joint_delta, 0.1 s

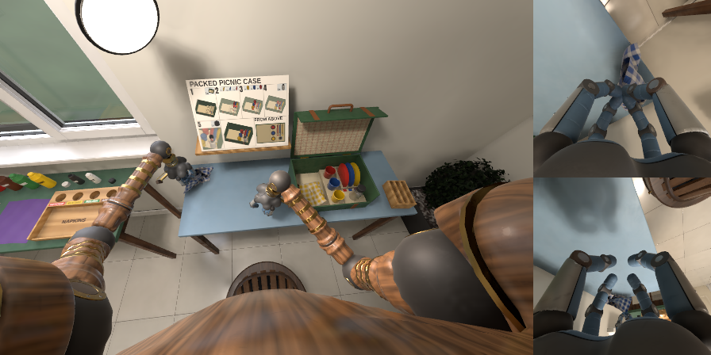R joints -90 -15 59 122 20 -99 -65, 479 -35 168, 14 24 -96, -25 95 20, 36, tips 0 -28 179, 28 0 179, 0 28 179, -27 0 179. L joints 59 46 -83 81 46 -83 -67, 712 378 126, 9 -3 -100, -6 100 -4, 1, tips 0 12 173, 11 -1 173, 0 -9 171, -9 2 172. Torso joints 554. Base. Camera 105 -7 1005, 53 -7 -84, -13 -99 0

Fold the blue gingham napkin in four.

R500500500500500500500501t500500500i500500500m500500500r500500500 L537491488564495485497499t500481487i470501477m500527479r527498479 B500500500
